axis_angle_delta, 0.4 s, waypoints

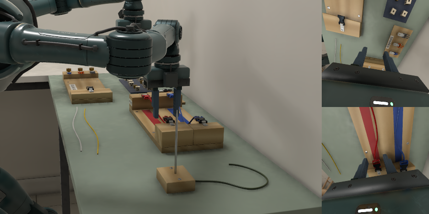R 471 -131 871, 0 0 -100, 100 0 0, 44. L 475 262 952, 0 0 -100, 100 -1 0, 47. Base. Camera 120 -1278 1222, 27 92 -27, 96 -28 2

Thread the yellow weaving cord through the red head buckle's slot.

right position: 0.0 0.1 1.1; rotation: 0.89 0.03 0.45 0.2; gripper: 4.7
left position: 0.0 0.0 0.0
